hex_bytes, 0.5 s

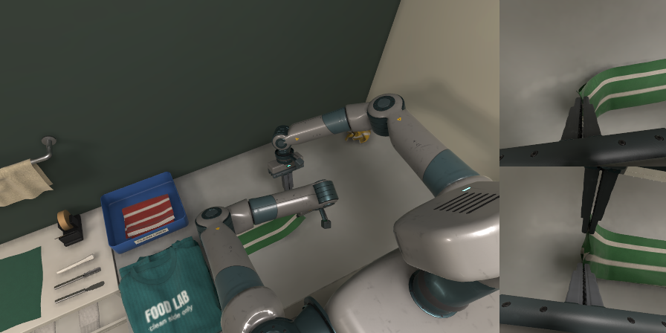R 119 1023 644, 12 95 -29, -91 -2 -42, 3. L 159 1022 558, -15 95 28, -91 -2 -42, 4. Base. Camera 1119, -3 79 61, 100 4 0

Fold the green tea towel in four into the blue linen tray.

8698F26BC82D80180AFFF7999066B382C7FE7ECFFF800800800
